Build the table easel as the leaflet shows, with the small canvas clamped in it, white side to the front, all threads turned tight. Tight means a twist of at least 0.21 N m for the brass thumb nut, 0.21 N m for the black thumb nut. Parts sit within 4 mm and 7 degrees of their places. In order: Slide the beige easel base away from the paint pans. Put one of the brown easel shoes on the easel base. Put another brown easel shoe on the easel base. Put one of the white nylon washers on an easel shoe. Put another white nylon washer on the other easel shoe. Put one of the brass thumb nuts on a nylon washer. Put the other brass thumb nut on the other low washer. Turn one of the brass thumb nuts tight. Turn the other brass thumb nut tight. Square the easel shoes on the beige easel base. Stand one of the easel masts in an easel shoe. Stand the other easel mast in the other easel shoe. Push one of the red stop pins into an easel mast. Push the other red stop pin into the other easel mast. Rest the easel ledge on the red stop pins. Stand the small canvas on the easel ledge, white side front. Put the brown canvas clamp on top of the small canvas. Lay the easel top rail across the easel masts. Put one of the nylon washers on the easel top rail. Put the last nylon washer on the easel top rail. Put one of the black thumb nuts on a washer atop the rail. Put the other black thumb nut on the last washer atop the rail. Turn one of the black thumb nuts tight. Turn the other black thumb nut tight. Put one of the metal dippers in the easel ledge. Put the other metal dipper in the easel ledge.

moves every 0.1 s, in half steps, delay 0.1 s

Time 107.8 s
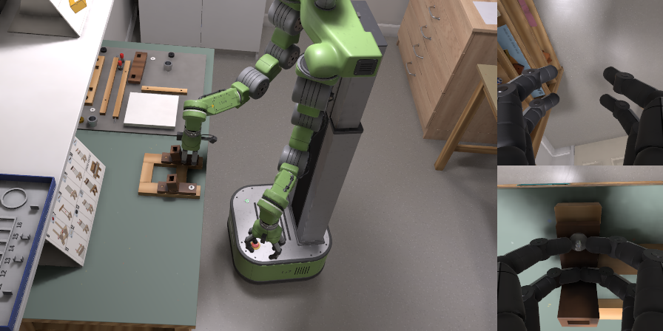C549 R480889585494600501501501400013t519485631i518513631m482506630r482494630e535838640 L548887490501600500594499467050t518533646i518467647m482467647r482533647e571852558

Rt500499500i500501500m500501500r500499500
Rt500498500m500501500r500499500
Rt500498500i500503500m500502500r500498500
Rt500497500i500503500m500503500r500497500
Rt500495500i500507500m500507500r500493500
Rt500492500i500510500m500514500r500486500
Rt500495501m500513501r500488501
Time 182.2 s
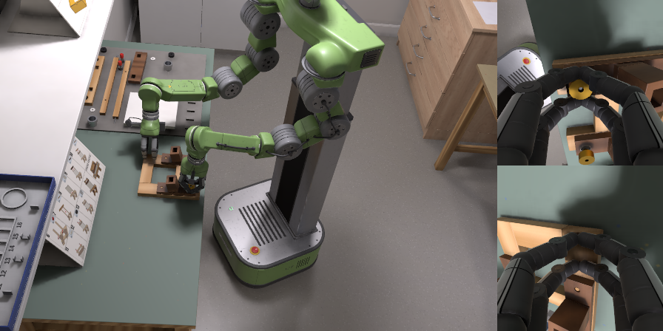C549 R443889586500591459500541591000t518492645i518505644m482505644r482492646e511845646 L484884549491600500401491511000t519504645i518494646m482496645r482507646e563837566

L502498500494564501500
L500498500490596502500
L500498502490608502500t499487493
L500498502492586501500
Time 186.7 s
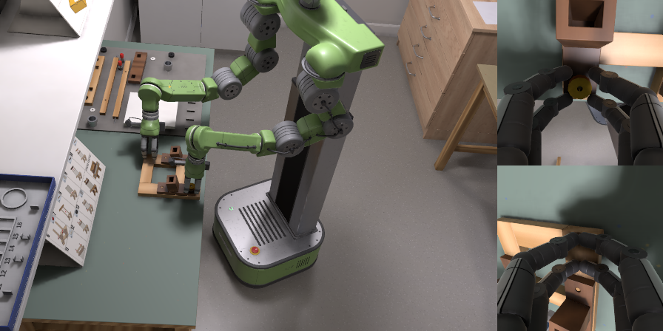C549 R443888586500591459500541591000t518493645i518505644m482506644r482493646e511846646 L484884549491600501489498599017t518516647i518483647m482484647r482517646e564834566

Rr500503498 L502500500510392498500
L502498500510392500500
L502500502510392500500
Ri500500501 L500498502508398499500
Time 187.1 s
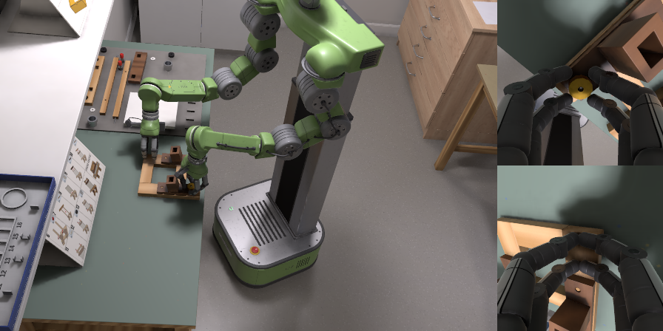C549 R443888586500591459500541591000t518493645i518505644m482506644r482493646e511846646 L484884549491600501422492562017t518516647i518483647m482484647r482517646e563838566

L500500502506434499500
hold
hold
L502498500t500497500i500504500m500503500r500498501
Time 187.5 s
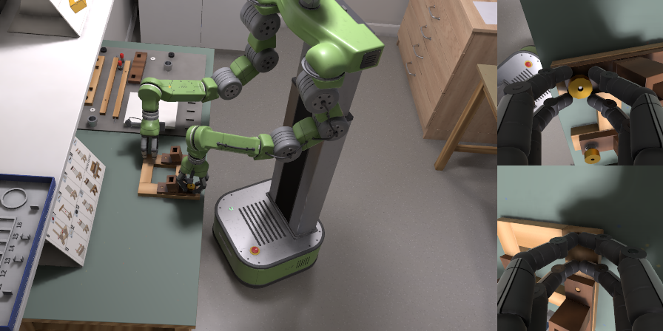C549 R443888586500591459500541591000t518492645i518505644m482505644r482492646e511846646 L484884549491600501402491517017t518516647i518483647m482484647r482517646e563840566

Lt500494500i500506500m500506500r500496501
hold
Lt500494500i500506500m500506500r500494500
Lt500494500i500506500m500506500r500494500
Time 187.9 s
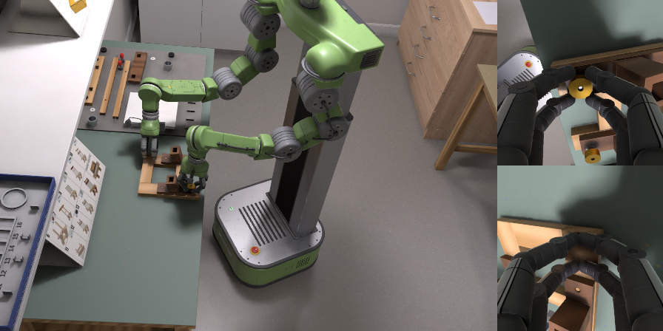C549 R443888586500591459500541591000t518492645i518505644m482505644r482492646e511846646 L484884549491600501402491518008t518512647i518488647m482488647r482514647e563840566

Lt500499500i500506500m500506500r500494500
Li500502499m500501499r500494499
Rm500501500 Lt500495498i500506497m500506497r500495498
Lt500488495i500514493m500514493r500487493
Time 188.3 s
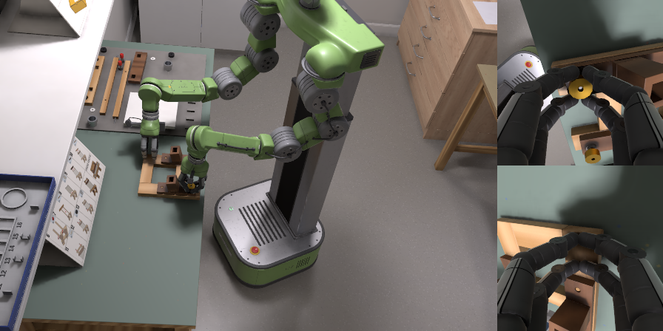C549 R443888586500591459500541591000t518492645i518505644m482505644r482492646e511846646 L484884549491600501402491518002t519510647i518491648m482491648r482509648e563840566

Lt500485494i500518491m500518491r500483491
Rm500500501
Lt499489494i500519490m500516492r500483491
Rt500502499 Lt499488494i500522489m500518491r500481490
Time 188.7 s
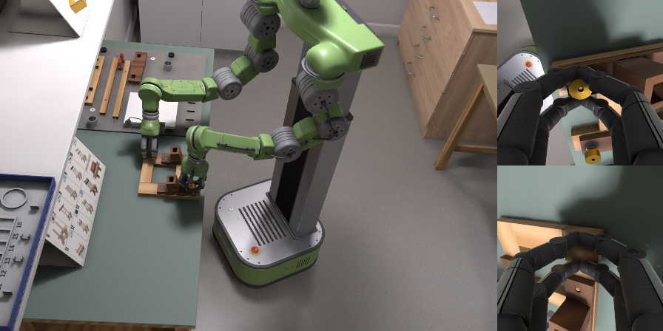C549 R443888586500591459500541591000t518492645i518505645m482506644r482493645e511846646 L484884549491600501402491518000t519504645i518493646m482496645r482507646e563840566

Lt499487492i500524487m500520489r500478488
Ri500501500 Lt499487493
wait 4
L500496500
hold
hold
hold
L500496502496534501500
L500496502494570501500
L502496502492586501500
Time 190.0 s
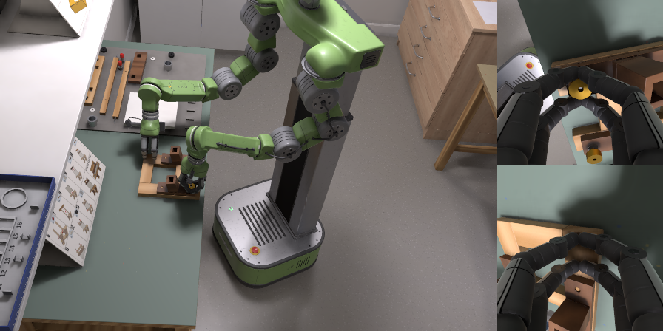C549 R443888586500591459500541591000t518492645i518505644m482505644r482493645e511846646 L484884549491600500404491526000t519503645i518493646m482497645r482507646e563840566

Ri500500501 L502498502492580499500
L502498502494552499500t499490495i500521490m500516492r500481491
L500498502498520500500t499490494i500520489m500516491r500481490
Lt499489494i500522488m500516491r500479489
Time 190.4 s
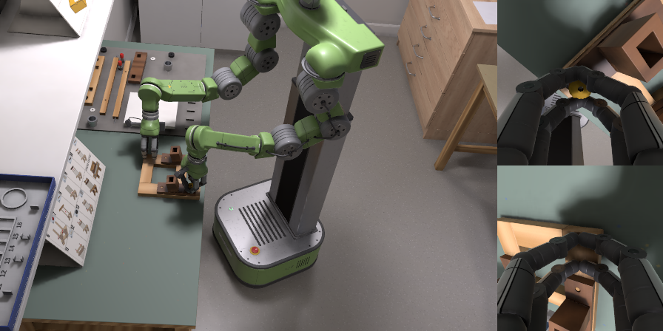C549 R443888586500591459500541591000t518492645i518505644m482505644r482493645e511846646 L484884549491600500430494571000t519501644i518495646m482499644r482506646e563837566

hold
L500498502500506500500
L500498502498538500500
L502498502494568501500r500479488
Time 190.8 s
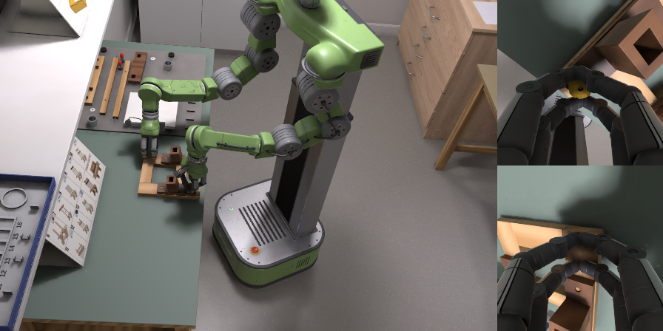C549 R443888586500591459500541591000t518492645i518505645m482506644r482493645e511846646 L484884549491600500432494573000t520501644i518494647m482500644r482506646e563837566

L502500500494554501500i500525486m500517490
Lm500516491r500477487
hold
hold
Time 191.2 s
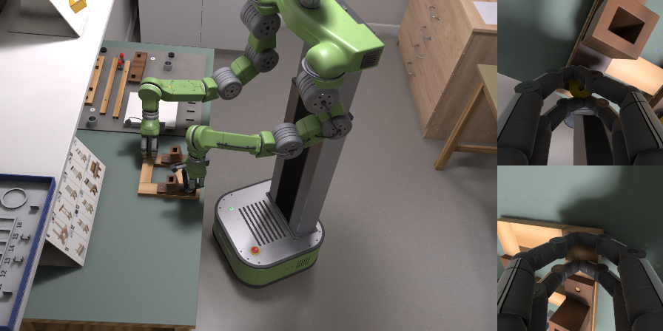C549 R443888586500591459500541591000t518492645i518505645m482506644r482493645e511846646 L484884549491600500460496591000t520499644i518491648m482501643r482509647e564836566

Lt499493496i500524487m500513493r500478488
Lt499502500i500512493m500501498r500489494
Lt499513502i500498497m500488502r500502498
Rt500503499 L500500502t499517503i500493499m500483503r500507499
Lt499518504
Rr500504499 Lt498519505m500487503
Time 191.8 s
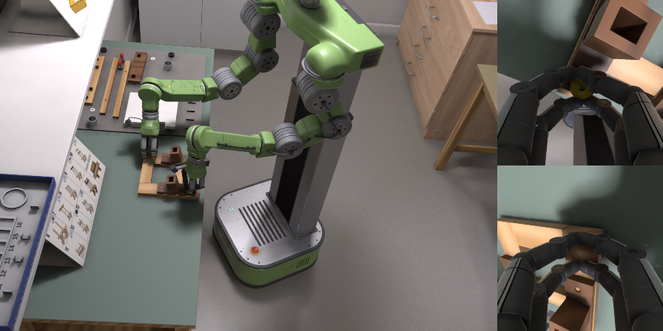C549 R443888586500591459500541591000t518492645i518505645m482506644r482493645e511846646 L484884549491600500459496591000t520502642i518488646m482494644r482512646e564836566

Lt499507501m500495501
Lt499500500m500499500
Lt500497500m500501500
hold
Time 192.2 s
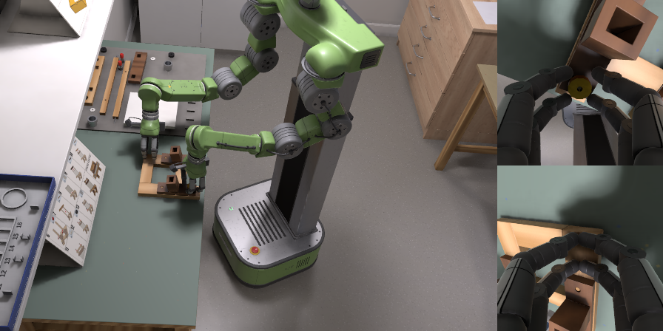C549 R443888586500591459500541591000t518492645i518505645m482505644r482493646e511846646 L484884549491600500460496591019t518519647i518484647m482483647r482517646e564836566

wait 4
L502500500
Rt500502499
hold
hold
L500488502t500501500i500498500m500498500r500501500
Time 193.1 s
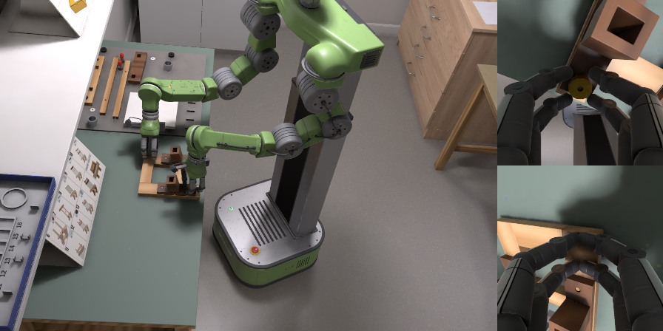C549 R443888586500591459500541591000t518492645i518505645m482505644r482493646e511846646 L484884549491600500460496591017t518517647i518484647m482483647r482517646e564836566

L502476502
L502468500
L502470500
L500482502
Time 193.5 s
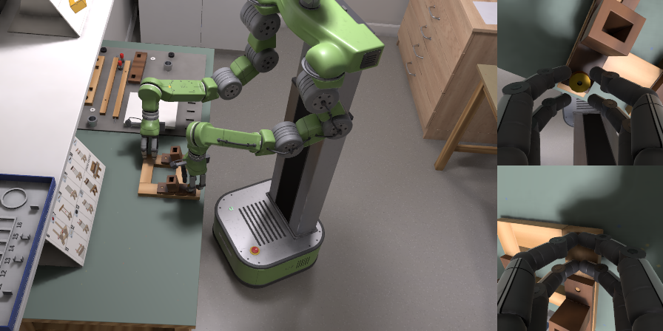C549 R443888586500591459500541591000t518492645i518505645m482505644r482493646e511846646 L484879549491600500460496591019t518518647i518482647m482482647r482518646e563834566

hold
hold
L502498500
L502494500t500501500i500499500r500501500
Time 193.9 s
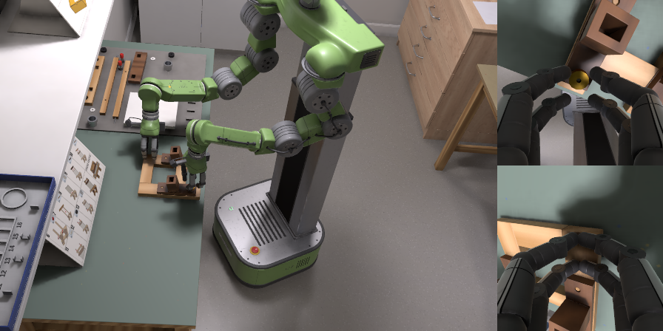C549 R443888586500591459500541591000t518492645i518505645m482505644r482493646e511846646 L484878549491600500460496591020t518518647i518482647m482482647r482518646e563833566

L502478502502490500500
Re500500500 L501458504502476500500e490492498
L501448508504456499500r500501500
Rr500503498 L500450514506438499500
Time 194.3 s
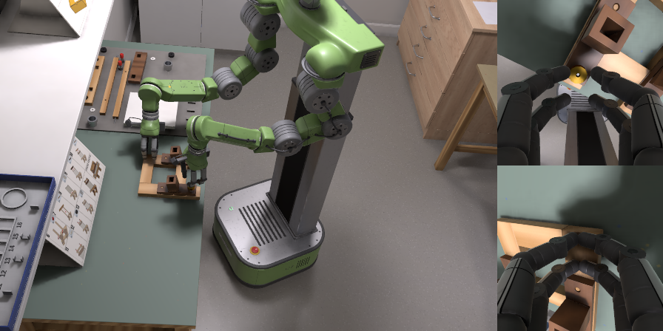C549 R443888586500591459500541591000t518492645i518505645m482505644r482493646e511846646 L484872550491600500449495586021t518519647i518481647m482482647r482518646e562832566

Rm500501500 L501456516506430499500
L501464518506426499500
L501474520508426499500
L501478520508426501500
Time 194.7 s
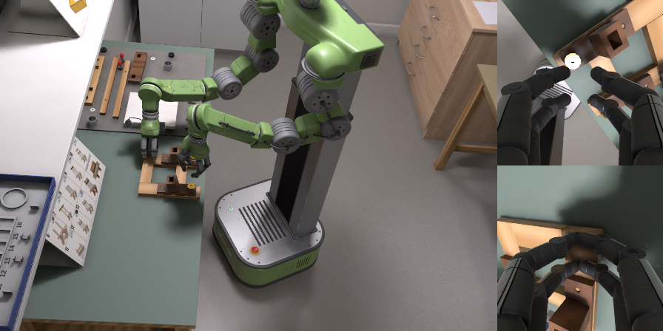C549 R443888586500591459500541591000t518492646i518505644m482505644r482492645e511846646 L484863553491600500413492549021t518519647i518481647m482482647r482519646e560830566

L501484520506428499500
L501486520506428499500
L501490522508428499500
L501492522508426499500
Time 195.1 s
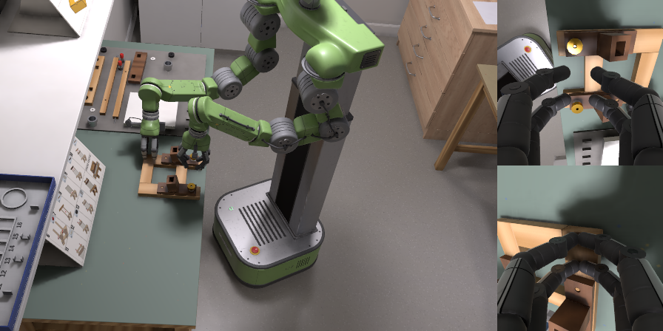C549 R443889586500591459500541591000t518492646i518505644m482505644r482492645e511846646 L484860557491600500400491497021t518519647i518481647m482482647r482519646e559831567

L501494522506426499500
L501496522506426499500
L501498522506428501500
L501500522508426501500
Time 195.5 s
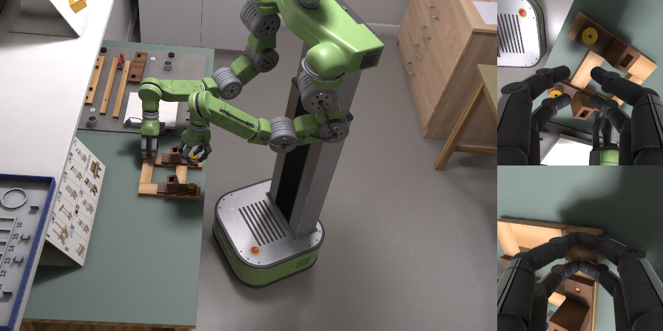C549 R443889586500591459500541591000t518492646i518505644m482505644r482492645e511846646 L484859562491600500416493446021t518519647i518481647m482482647r482519646e559831568

L501502522508426499500
L501502522508426499500
L501504522506426499500
L501506522506426499500
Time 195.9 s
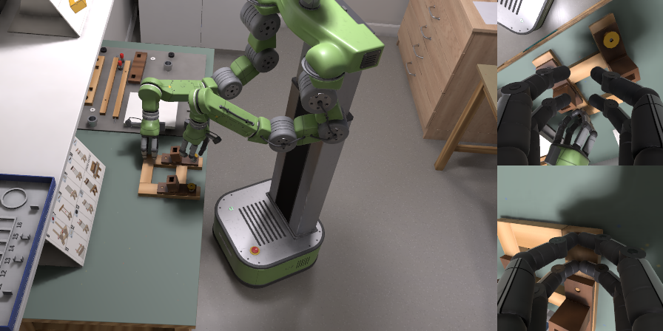C549 R443889586500591459500541591000t518492646i518505644m482505644r482492645e511846646 L484859567491600500455496411021t518519647i518481647m482482647r482519646e559831569

Rr500504499 L501506522506426501500
L502508524506426501500
L501510522508428501500
L501510522508428501500
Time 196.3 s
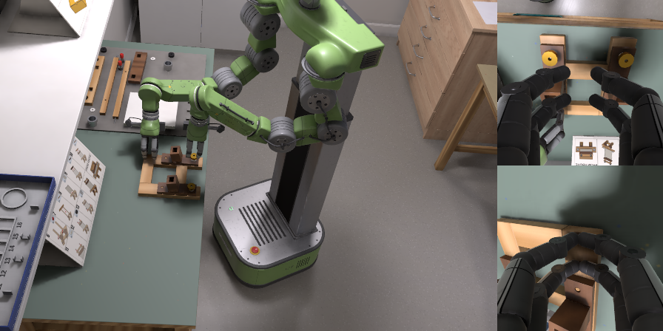C549 R443888586500591459500541591000t518492646i518505644m482505644r482493646e511846646 L484861571491600500508500400021t518519647i518481647m482482647r482519646e559833570

Ri500501500 L501512522508426499500
L501512522506426499500
L501514520506426499500
L501516520508426501500
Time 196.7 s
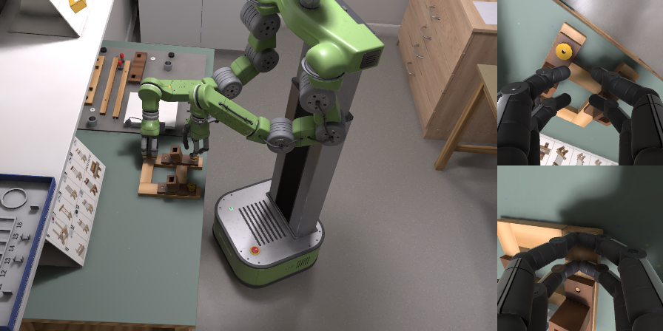C549 R444889586500591459500541591000t518492645i518505644m482506644r482493646e511846646 L484864576491600500558505418021t518519647i518481647m482482647r482519646e559835571

Ri500501501 L501518520508426501500
L503520520506426501500
L501520520506426501500
L501522518508426501500e503512504
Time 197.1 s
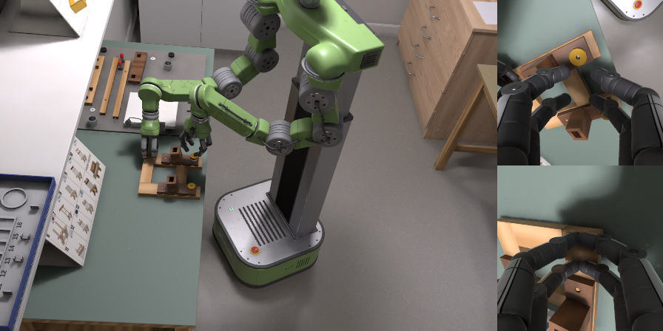C549 R444889586500591459500541591000t518492645i518505644m482506644r482493646e511846646 L484868580491600500591508460021t518519647i518481647m482482647r482519646e559839572

L501526516508426499500e509506503
L502530514506430499500e507510503
L502530512504444501500
L501528508504462501500
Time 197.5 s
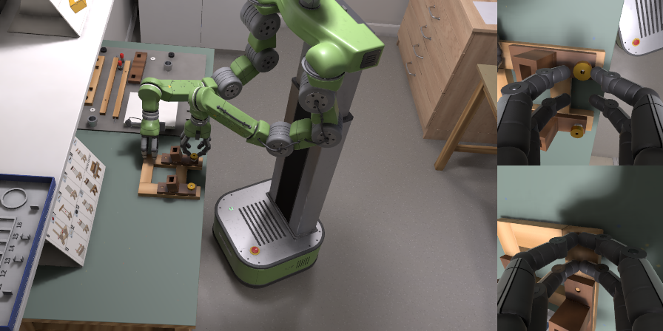C549 R443889586500591459500541591000t518492645i518505644m482506644r482493646e511846646 L484874583491600500599509510021t518519647i518481647m482482647r482519646e559842573

L502516502502480500500e504510499
L502506500e504498499
hold
hold
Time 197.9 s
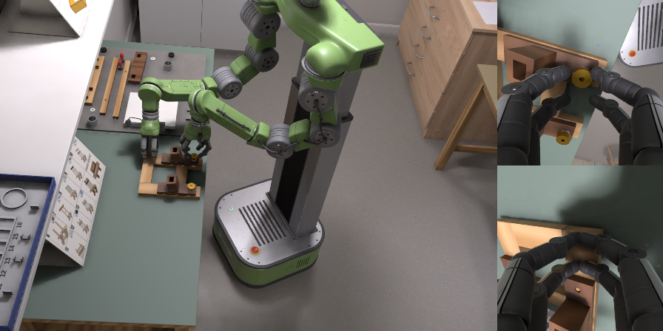C549 R443888586500591459500541591000t518492645i518505644m482506644r482493646e511845646 L484877584491600500597508523021t518519647i518481647m482482647r482519646e560844573

L502512502t500499500i500501500m500501500r500498500
L500524502
L500528502
L502524500500500502500i500501500
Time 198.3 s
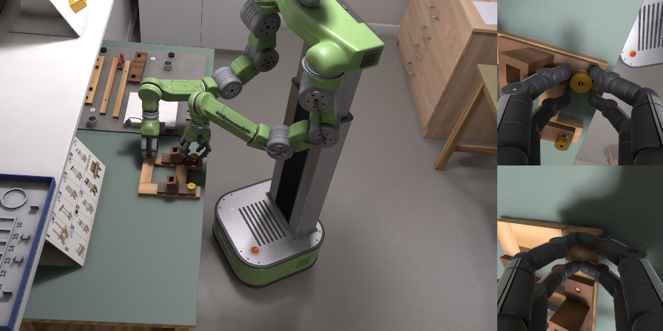C549 R443888586500591459500541591000t518492645i518505644m482506644r482493646e511845646 L484880584492600500597508523020t518518647i518482647m482482647r482518646e560846573

L502514500
hold
hold
L502500502t500499500i500502500m500501500r500499500
L502500502500494498500i500501500
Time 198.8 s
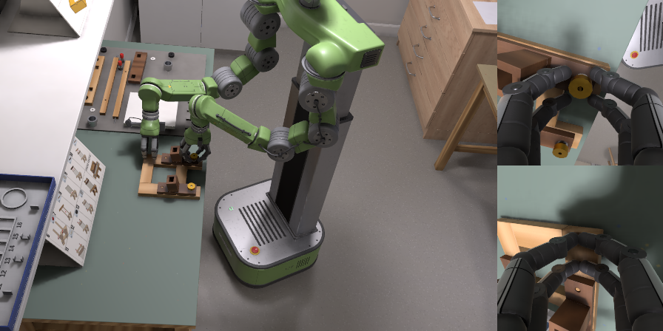C549 R443888586500591459500541591000t518492645i518505644m482506644r482493646e511845646 L484883584491600500597509523019t518518647i518482647m482482647r482517646e561848573

L502500502502470498500
L502498500506446499500t500497500i500503500m500502500r500498500
L502500500506432501500t500495500i500505500m500505500r500495500
L500500500506434501500t500495500i500505500
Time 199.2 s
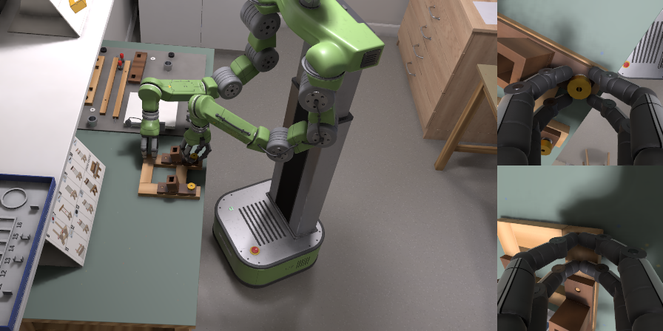C549 R443888586500591459500541591000t518492645i518505644m482506644r482493646e511845646 L485883584492600500587507548015t518516647i518484647m482484647r482516646e561849573

L502500500504458499500t500495500i500506500m500505500r500495500
L502498500502484500500t500495500i500506500m500505500r500495500
Rm500500501 Lt500495500i500506500m500505500r500495500
Li500500499m500505500r500495500
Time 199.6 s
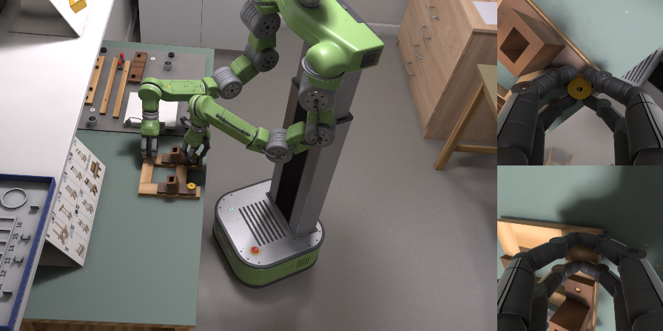C549 R443888586500591459500541591000t518492645i518505644m482506644r482493646e511845646 L485883584492600500572506569004t518510647i518490647m482490647r482510647e560850573

L502500500498508500500t500498499i500503498m500501499r500499499
L502500500496544501500t500495497i500509496m500506497r500494497
L500500500492584501500t500493496i500514494m500510495r500491495
L500498500490606500500i500513495r500490496
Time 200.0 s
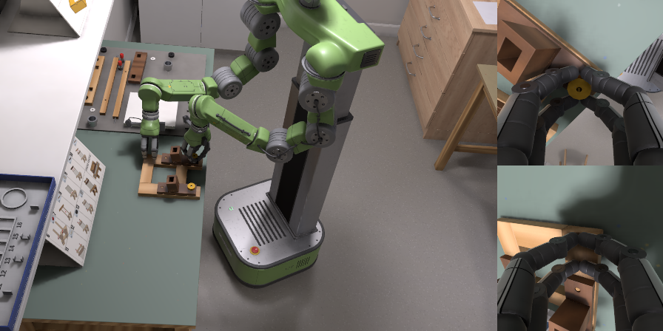C549 R444888586500591459500541591000t518492645i518505644m482505644r482493646e511845646 L485883584491600500585507552000t518507646i518492646m482492646r482508646e560850573

L502498500490610500500t500494497m500509496r500491496
Re500504500 L502498500492610499500t500494498i500510496m500509496r500490496e508478499
L502498500492610499500i500510495m500510495r500489495
L502498500492610501500t500495498
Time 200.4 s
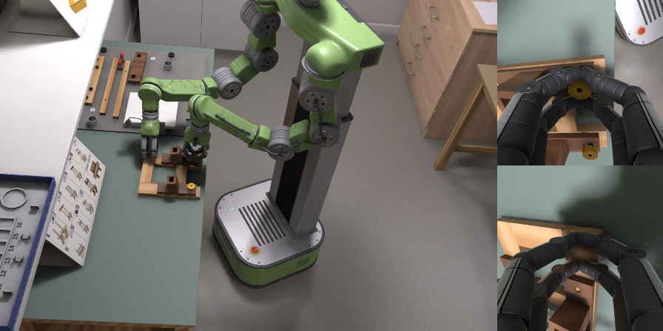C549 R444888586500591459500541591000t518492645i518505644m482506644r482493646e511846646 L484883584492600500596508475000t519503645i518496645m482495645r482505645e561846573

L502498500490612502500t499495498m500510496
L502498500490610502500i500510496
L502498502490612500500
L502498502490612500500r500490496
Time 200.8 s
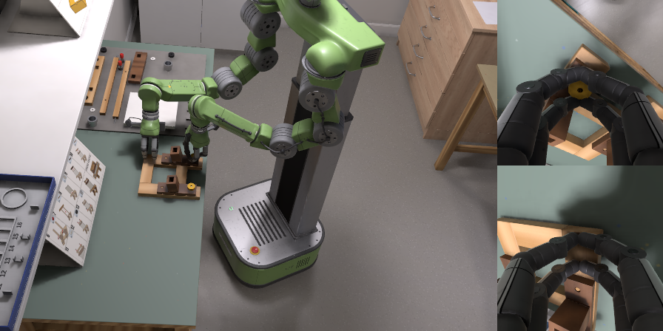C549 R444888586500591459500541591000t518492645i518505644m482505644r482493646e511846646 L485883584492600500549504413000t519503645i518497645m482496645r482505645e563843573

L502498500490610502500i500511495
L502498500490610502500t499494497r500489495
L502498500490610502500m500510495
L500498500490612502500
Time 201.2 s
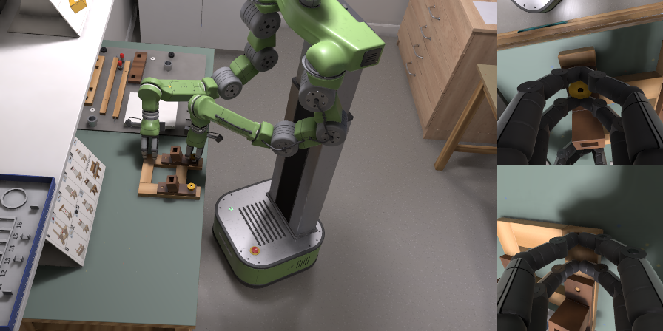C549 R444888586500591459500541591000t518492645i518505644m482505644r482493646e511846646 L485883584492600500471498404000t519503645i518497645m482496645r482505646e563840573

L500498500490612502500
L502498502490610502500
Rm500501500 L502498502492610499500
L502498500492610499500
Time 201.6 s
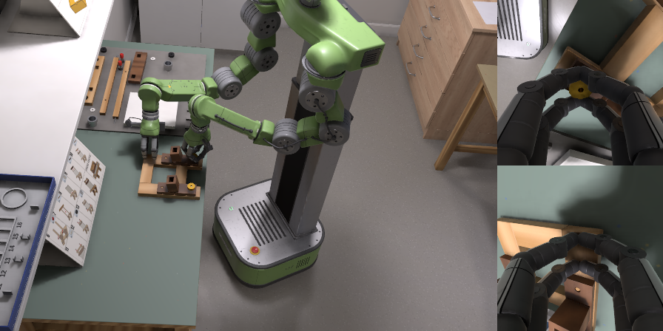C549 R443888586500591459500541591000t518492645i518505644m482505644r482493646e511846646 L485883584491600500411492455000t519503645i518497645m482497645r482505646e564837573

Rr500503498 L500498500490610502500
L500498500490612502500
Rr500503499 L502498502490612502500e500496500
Rr500503499e502500502 L502498500490610502500e500506500
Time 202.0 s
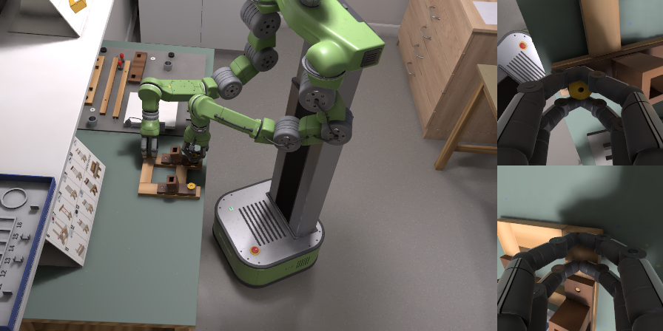C549 R443889586500591459500541591000t518492645i518505644m482506644r482493645e511846646 L485883584492600500406492534000t519503645i518497645m482497645r482505645e565834572

L502496500490610502500
L500496502490610500500e498498500
L502498502490612500500
L502496500490612502500e500500500
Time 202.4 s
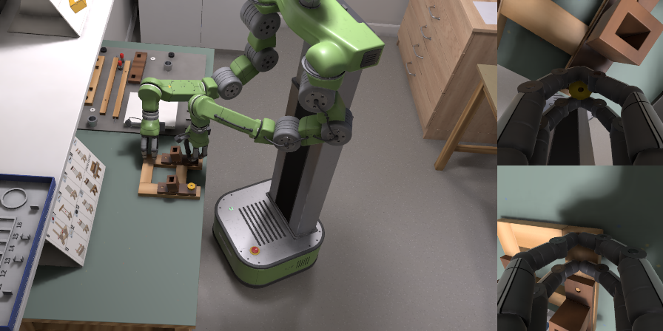C549 R443889586500591459500541591000t518492645i518505644m482506644r482493646e511846646 L484883584492600500459497591000t519503645i518497645m482497645r482504645e565834572

Rm500500501e502494502 L502498500492610501500e502504500
L502498500490610502500
L502498500490604502500m500508496e500496500
L502496502494572501500t499499499i500505497m500503498r500495498
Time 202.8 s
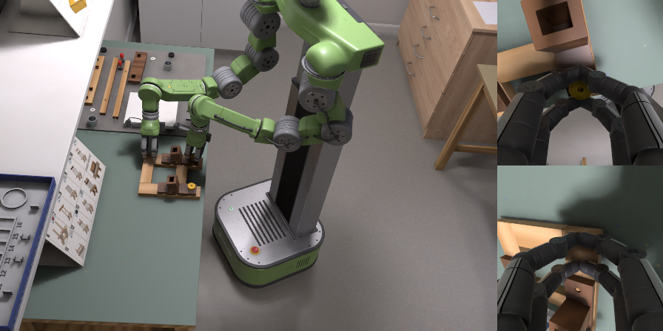C549 R444888586500591459500541591000t518492645i518505644m482506644r482493646e511845646 L484883584492600500537503593000t519503645i518497646m482497645r482504645e565833572

L502496502498536500500t499507501i500495500m500493501r500505501
L502498500500514500500t499513502i500488501m500487502r500511502
Lt499514502i500487501m500487502r500513502
Lt500511501i500488501m500488502r500512501
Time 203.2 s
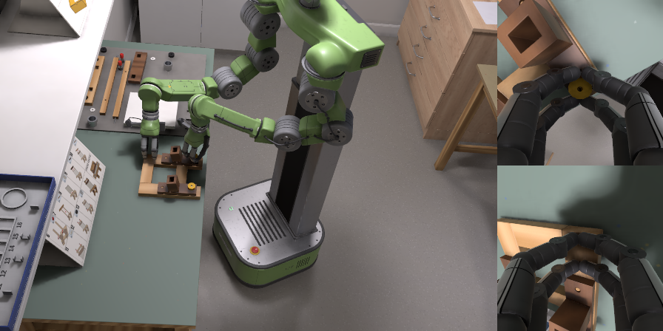C549 R444888586500591459500541591000t518492645i518505644m482505644r482492646e511845646 L484883584492600500560505580005t518511646i518490646m482490646r482510646e565833572

Lt500504500i500494500m500495500r500506500
Li500499500m500499500r500501500
Lt500498500
L500500500500492502500
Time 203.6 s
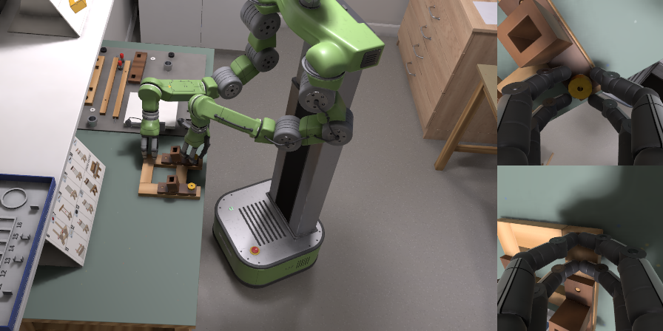C549 R444889586500591459500541591000t518492645i518505644m482505644r482492646e511845646 L485883584492600500560505580019t518518647i518482647m482483647r482518647e565833572

L500500500504454501500t500499500
L502500502508414501500
L502500500508394501500
L502500500508390501500
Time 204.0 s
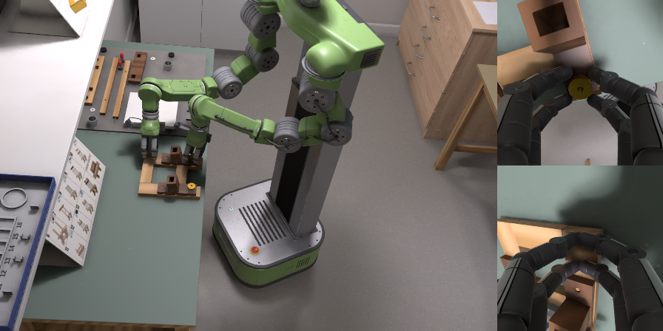C549 R444889586500591459500541591000t518492645i518505644m482505644r482492646e511845646 L485883584491600500522502597017t518516647i518483647m482483647r482517647e565835572

L500498500510388500500
L502500502510388500500
L502500502510388500500
L502500500510388500500
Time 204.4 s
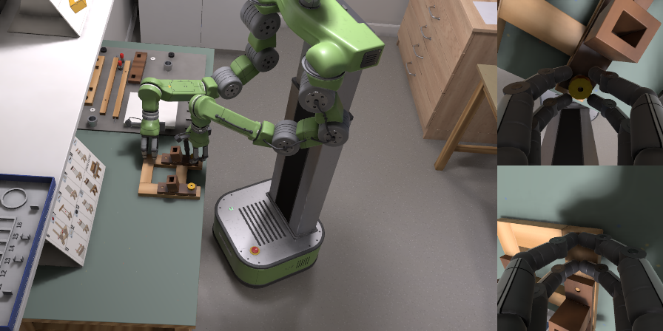C549 R444889586500591459500541591000t518492645i518505644m482505644r482492646e511845646 L485883584491600500445495583017t518516647i518483647m482483647r482517647e564839573

L500498500510388500500
L500500500510388498500
L500500502510388498500
Rt500502499 L502498500510388500500
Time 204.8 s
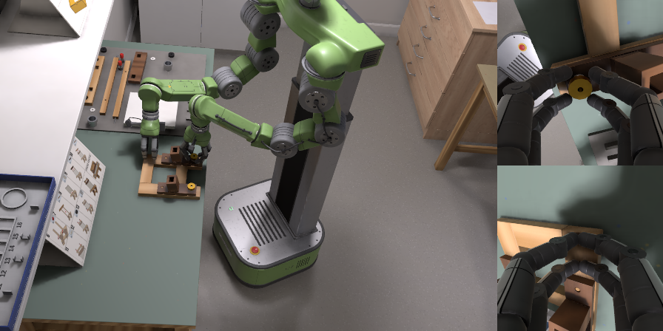C549 R444889586500591459500541591000t518492645i518505644m482505644r482492646e511845646 L484883584491600500402491516017t518516647i518483647m482483647r482517647e563842573

L502498500510390500500
L502500500510390500500
L500500500510388500500
L500500500510388500500
